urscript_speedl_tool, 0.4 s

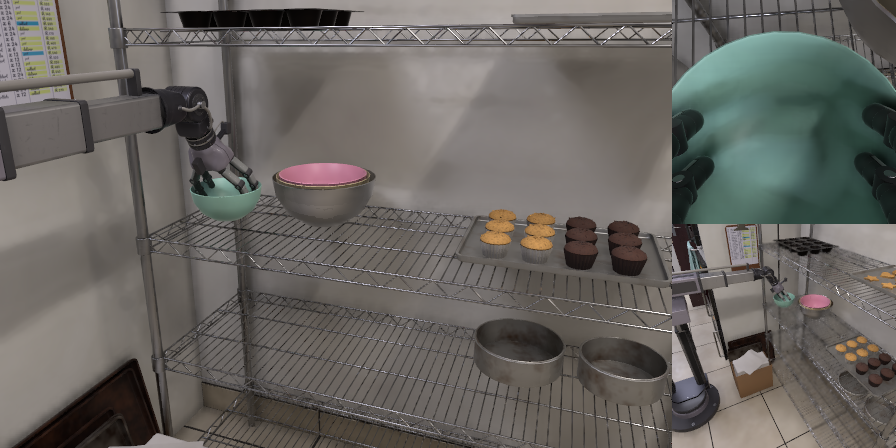R -248 351 1260, 21 86 47, 91 0 -41, 102, tips 18 -59 146, 18 58 147, -18 57 148, -18 -58 147. Camera 448, 0 32 95, 100 1 0

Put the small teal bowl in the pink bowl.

speedl(in_tool([0.024, 0.001, -0.042, 0.00, 0.00, 0.00]), a=5)
rq_move(13)
set_thumb([-0.001, -0.005, -0.001])
set_index([0.000, 0.003, -0.002])
set_middle([0.000, 0.006, -0.003])
set_ring([0.000, -0.005, -0.002])
